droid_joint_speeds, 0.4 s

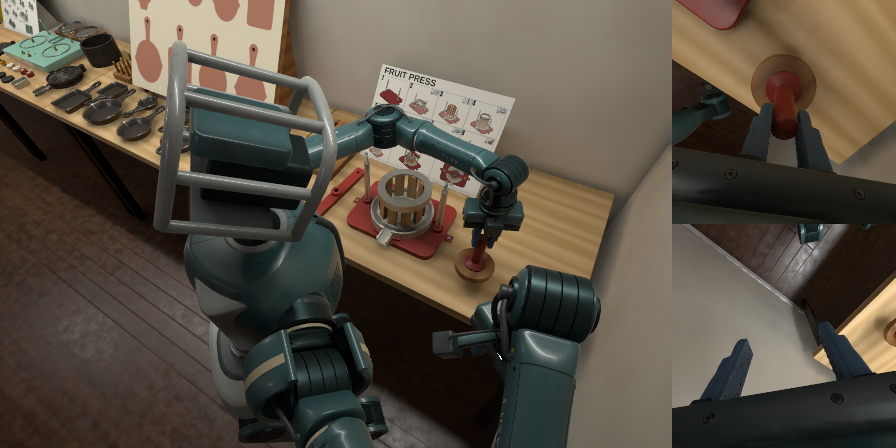R joints 156 70 -116 122 -52 109 -127, 288 -299 357, 1 1 -100, 0 100 1, 69. L joints 90 13 -84 80 -91 96 131, 493 14 169, 1 0 -100, 90 -43 0, 23. Torso joints 367. Base. Camera 78 -414 896, 12 63 -77, 96 -28 -8

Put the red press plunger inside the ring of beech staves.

[0.00, 0.00, 0.00, 0.01, 0.00, -0.01, 0.00, 0.38, 0.44, 0.40, 0.03, 0.46, 0.48, 0.18, 0.19, 1.00, 0.003, 0.000, 0.000, 0.000]
